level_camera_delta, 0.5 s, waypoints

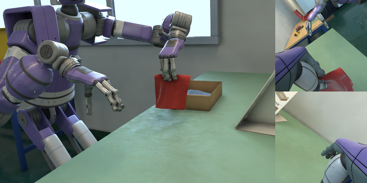R -116 265 810, 23 96 -13, 83 -26 -50, 96, tips 15 -12 123, 21 104 125, 4 106 126, -13 107 122. L 90 246 1060, -2 100 -5, 47 6 88, 0, tips 15 -36 125, 22 -51 126, 6 -51 125, -13 -47 122. Base. Camera 1228, -2 27 96, 100 8 0

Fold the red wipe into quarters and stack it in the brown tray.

Rt500500501i500501500m500500500r500500500 L514498517500499501500t505463481i497522489m499510494r500499500 B500500500
